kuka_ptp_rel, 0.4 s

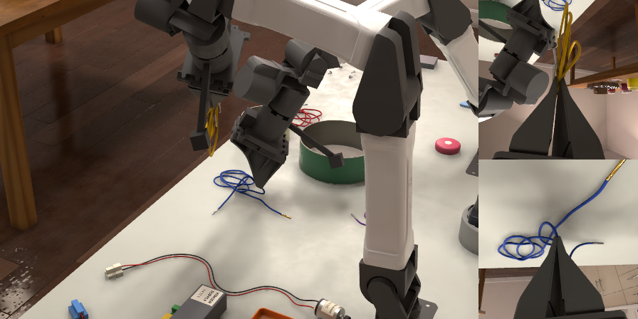R joints 50 37 77 40 101 22, 393 70 35, 42 21 -88, -42 91 2, 1. L joints -3 6 71 84 46 -73, 397 232 261, 27 -68 -68, 96 27 10, 3. Camera -152 1158 785, 41 -76 -50, -88 -48 1

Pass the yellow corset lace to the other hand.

R: PTP_REL {A1 0.14, A2 0.86, A3 -0.28, A4 4.04, A5 -0.16, A6 2.73}
R: GRIP(0.0)
L: GRIP(0.0)
